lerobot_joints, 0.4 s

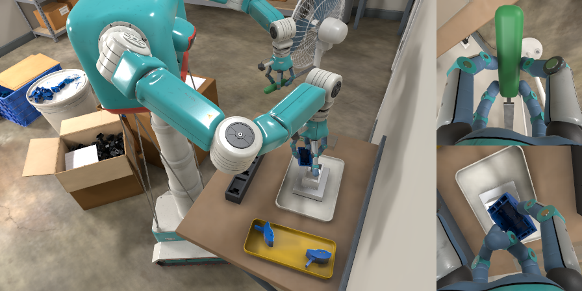R joints 52 48 -53 90 -113 102 137, 464 -309 160, -11 -17 -98, 1 98 -17, 72, tips 0 -102 102, 22 0 126, 0 -17 79, -23 0 126. L joints 61 28 -69 87 -113 86 -127, 450 94 123, 0 0 -100, -96 26 0, 33, tips 0 23 122, 24 0 122, 0 -24 122, -23 0 122. Torso joints 613. Base. Camera 278 -872 813, -7 69 -72, 99 0 -10
{"right_j1.pos": 51.8, "right_j2.pos": 47.7, "right_j3.pos": -52.6, "right_j4.pos": 89.8, "right_j5.pos": -113.4, "right_j6.pos": 102.5, "right_j7.pos": 137.0, "right_grip.pos": 57, "right_thumb_x.pos": 0.0, "right_thumb_y.pos": -102.2, "right_thumb_z.pos": 102.3, "right_index_x.pos": 22.2, "right_index_y.pos": 0.0, "right_index_z.pos": 125.7, "right_middle_x.pos": 0.0, "right_middle_y.pos": -17.2, "right_middle_z.pos": 79.0, "right_ring_x.pos": -22.8, "right_ring_y.pos": 0.0, "right_ring_z.pos": 125.6, "left_j1.pos": 61.5, "left_j2.pos": 27.9, "left_j3.pos": -68.5, "left_j4.pos": 87.1, "left_j5.pos": -113.3, "left_j6.pos": 86.2, "left_j7.pos": -127.1, "left_grip.pos": 26, "left_thumb_x.pos": 0.0, "left_thumb_y.pos": 22.6, "left_thumb_z.pos": 122.3, "left_index_x.pos": 23.8, "left_index_y.pos": 0.0, "left_index_z.pos": 122.1, "left_middle_x.pos": 0.0, "left_middle_y.pos": -24.0, "left_middle_z.pos": 122.1, "left_ring_x.pos": -23.1, "left_ring_y.pos": 0.0, "left_ring_z.pos": 122.1, "t1.pos": 612.8, "forward.pos": 0.0, "left.pos": 0.0, "turn_left.pos": 0.0}

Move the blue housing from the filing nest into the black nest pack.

{"right_j1.pos": 41.6, "right_j2.pos": 60.8, "right_j3.pos": -43.8, "right_j4.pos": 104.3, "right_j5.pos": -101.7, "right_j6.pos": 90.4, "right_j7.pos": 108.0, "right_grip.pos": 57, "right_thumb_x.pos": 0.0, "right_thumb_y.pos": -101.7, "right_thumb_z.pos": 101.8, "right_index_x.pos": 10.8, "right_index_y.pos": 0.0, "right_index_z.pos": 121.8, "right_middle_x.pos": 0.0, "right_middle_y.pos": -17.3, "right_middle_z.pos": 79.6, "right_ring_x.pos": -11.5, "right_ring_y.pos": 0.0, "right_ring_z.pos": 121.8, "left_j1.pos": 61.5, "left_j2.pos": 27.9, "left_j3.pos": -68.5, "left_j4.pos": 87.2, "left_j5.pos": -113.3, "left_j6.pos": 86.3, "left_j7.pos": -127.0, "left_grip.pos": 14, "left_thumb_x.pos": 1.0, "left_thumb_y.pos": -1.6, "left_thumb_z.pos": 109.1, "left_index_x.pos": -14.2, "left_index_y.pos": -3.0, "left_index_z.pos": 94.1, "left_middle_x.pos": 4.0, "left_middle_y.pos": 13.0, "left_middle_z.pos": 97.0, "left_ring_x.pos": 11.9, "left_ring_y.pos": -3.0, "left_ring_z.pos": 98.0, "t1.pos": 612.8, "forward.pos": -0.2, "left.pos": 0.0, "turn_left.pos": 0.0}
